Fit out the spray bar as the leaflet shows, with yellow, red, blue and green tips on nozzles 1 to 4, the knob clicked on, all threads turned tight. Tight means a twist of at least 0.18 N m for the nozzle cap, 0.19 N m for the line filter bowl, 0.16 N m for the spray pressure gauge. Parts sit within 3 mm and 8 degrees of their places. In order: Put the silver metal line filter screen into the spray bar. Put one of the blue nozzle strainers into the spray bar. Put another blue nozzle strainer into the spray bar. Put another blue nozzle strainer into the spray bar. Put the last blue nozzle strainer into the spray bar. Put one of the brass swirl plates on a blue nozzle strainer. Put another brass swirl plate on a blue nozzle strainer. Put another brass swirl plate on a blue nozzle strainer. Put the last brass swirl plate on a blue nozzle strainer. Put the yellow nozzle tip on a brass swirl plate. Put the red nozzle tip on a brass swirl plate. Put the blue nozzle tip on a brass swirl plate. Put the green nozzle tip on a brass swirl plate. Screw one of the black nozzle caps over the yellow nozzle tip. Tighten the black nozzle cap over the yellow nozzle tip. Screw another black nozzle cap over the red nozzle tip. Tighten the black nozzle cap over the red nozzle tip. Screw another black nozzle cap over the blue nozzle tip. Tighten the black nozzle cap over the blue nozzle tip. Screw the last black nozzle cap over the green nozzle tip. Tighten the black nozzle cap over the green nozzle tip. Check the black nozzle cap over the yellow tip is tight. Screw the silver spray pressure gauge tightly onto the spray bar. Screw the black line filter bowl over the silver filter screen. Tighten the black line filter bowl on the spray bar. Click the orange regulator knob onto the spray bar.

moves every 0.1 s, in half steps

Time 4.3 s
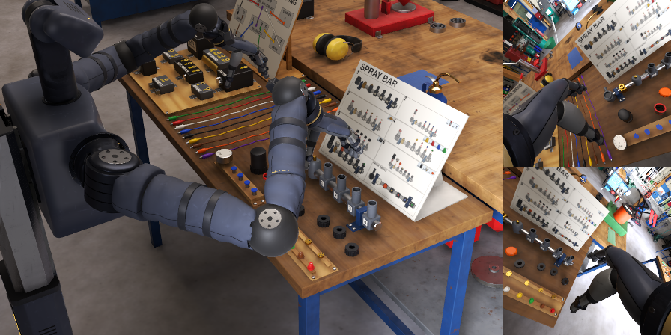C533 R530707582500600500588500548096t515488623i521606624m504606625r487607622l472604602e497690496 L484706682500600500412500452096t515512623i521394624m504394625r487393622l472396602e399695703

hold
hold
Li501500500r500511501l500502501
Li502500500m501500500r500542494l502524507
Li502500500m502500500r502563467l506554496
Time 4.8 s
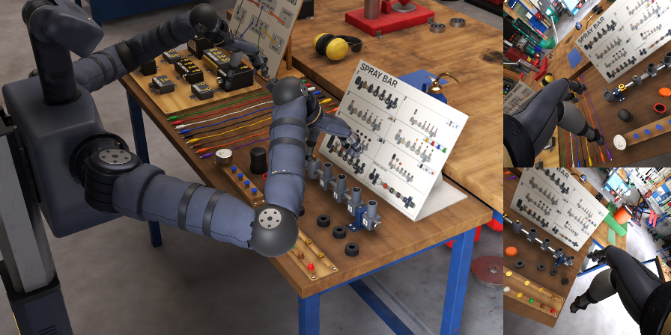C533 R530707582500600500588500548096t515488623i521606624m504606625r487607622l472604602e497690496 L484706682500600500412500452096t515512623i523395624m505394625r487425619l473413608e399695703

Lr503549448l507560468
Ll504536455
Ll501509466
Ll500499488
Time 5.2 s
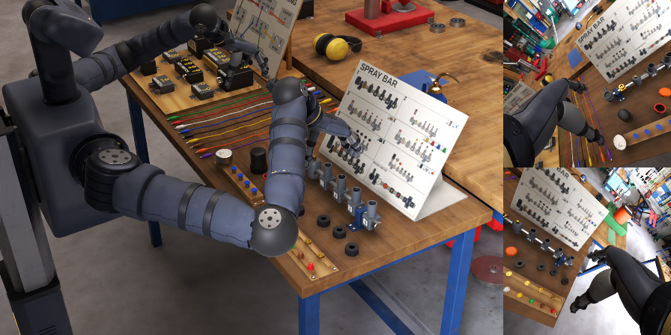C533 R530707582500600500588500548096t515488623i521606624m504606625r487607622l472604602e497690496 L484706682500600500412500452096t515512623i523394624m506394625r490461571l478462564e399695703

Lr500499495l501500495
Ll501500497
Ri501500500r500489501l500498501 Ll500499497
Ri502500500m501500500r500458494l502476507
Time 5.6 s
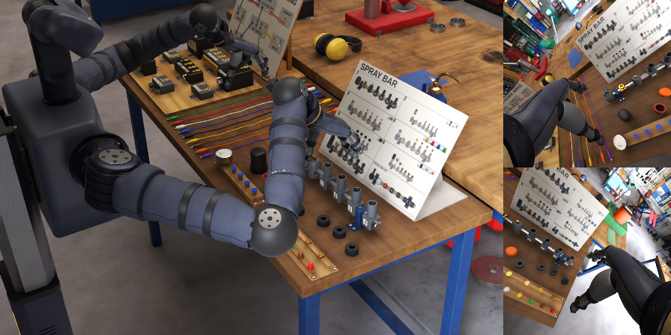C533 R530707582500600500588500548096t515488623i522605624m504606625r487598623l472602604e497690496 L484706682500600500412500452096t515512623i523394624m506394625r490460566l479461560e399695703

Rm502500500r502437467l506446496
Rm502500500r503451448l507440468
Ri501500500l505464455
Rl501491466
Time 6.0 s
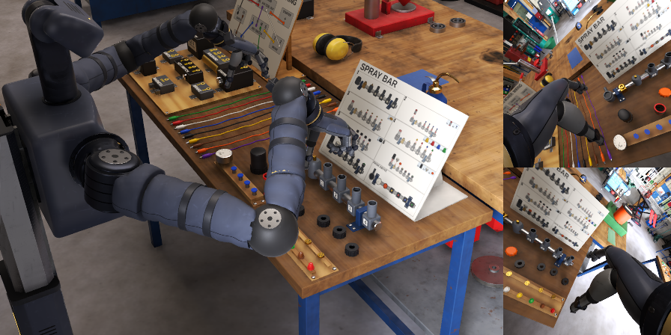C533 R530707582500600500588500548096t515488623i523605624m506606625r490539572l479537569e497690496 L484706682500600500412500452096t515512623i523394624m506394625r490460566l479461560e399695703

Rl500501485
Rr500501495
Rl500500497 B505500499
B518500495
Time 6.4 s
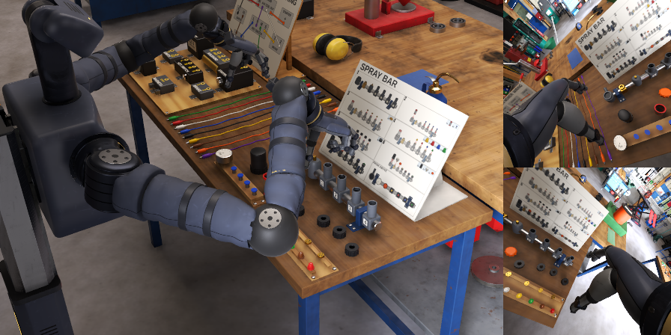C533 R531707582500600500588500548096t515488623i524605624m506606625r490540566l478539560e497690496 L485705682500600500412500452096t515512623i523394624m506394625r490460566l479461560e399695703

B534500491
B543500489
B543500489
B533500491
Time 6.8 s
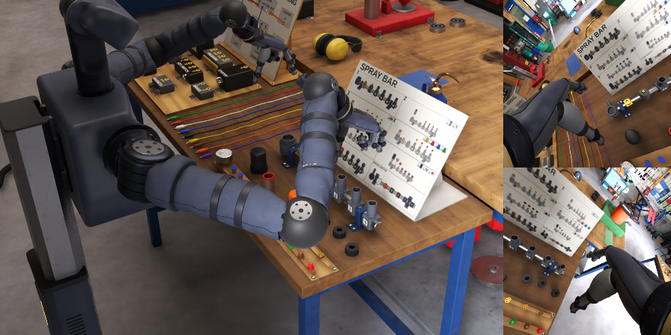C533 R549708586499600500589501545096t515488623i524605624m506606625r490540566l478539559e510690501 L506707688499600500411499455096t515512623i523394624m506394625r490460566l479461560e417695710

B517500495
R482490492
hold
hold
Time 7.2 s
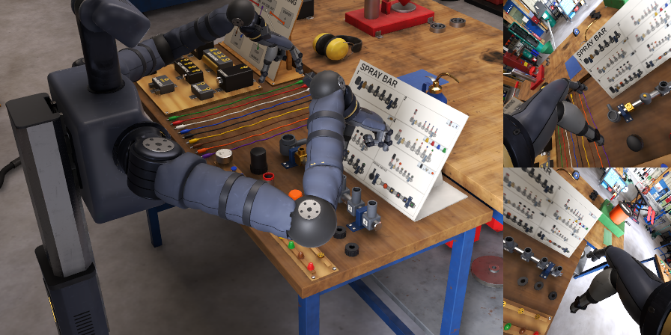C533 R549707585500600500590500544096t515488623i524605624m506606625r490540566l478539559e513690500 L507705688500600500410500455096t515512623i523394624m506394625r490460566l479461560e422695712

hold
hold
hold
hold
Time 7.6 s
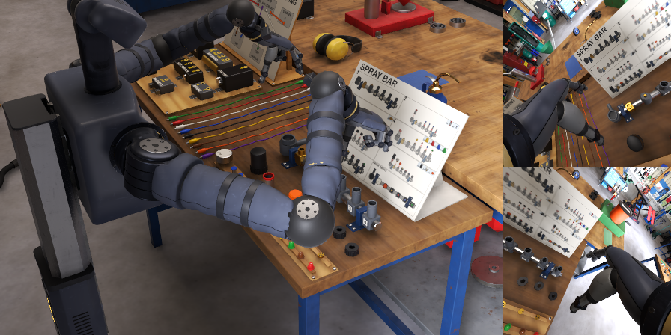C533 R551708586499600500590501544096t515488623i524605624m506606625r490540566l478539559e513690501 L508707689499600500411499455096t515512623i523394624m506394625r490460566l479461560e422695712

hold
hold
hold
R503504503
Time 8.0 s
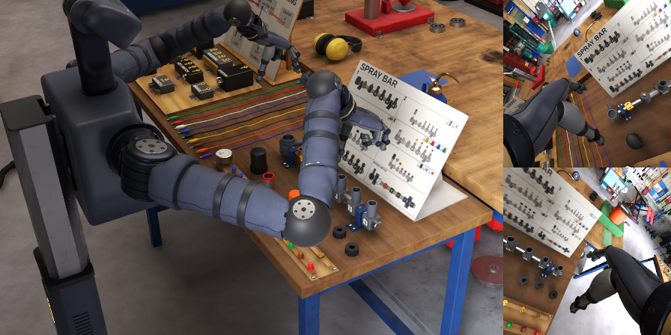C533 R549707586500600500590500544096t515488623i524605624m506606625r490540566l478539559e513690501 L507705688500600500411500455096t515512623i523394624m506394625r490460566l479461560e422695712

R501508503502500505500 L506504502
R491508501506502508500
R483508500509504511500
R477512505514504515500e493498485
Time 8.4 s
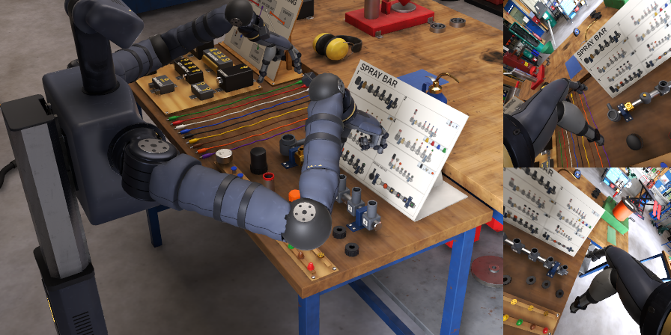C533 R546709587493600505590504543096t515488623i524605624m506606625r490540566l478539559e512691501 L507706688500600500411500455096t515512623i523394624m506394625r490460566l479461560e422695712

R475516506516504520500e489496477
R470518507519506525500e488500479
R464518507521510532500e487502476
R457516508525512538500e485502476
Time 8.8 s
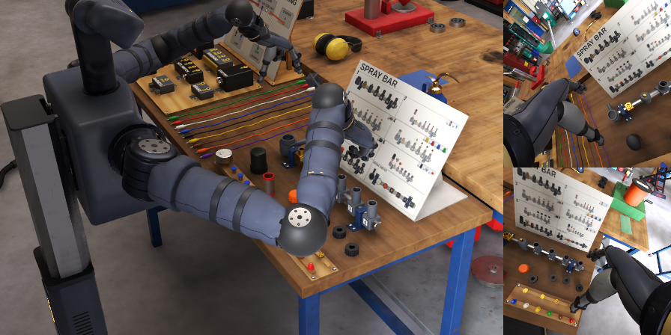C533 R539713589473594520590517539096t515488623i524605624m506606625r490540566l478539559e510691496 L507706688500600500411500455096t515512623i523394624m506394625r490460566l479461560e422695712

R451510507528516541500e479502468
R449506508529518546500e479500469
R447500507531522553500e476502466
R449492506532526560500e473500463
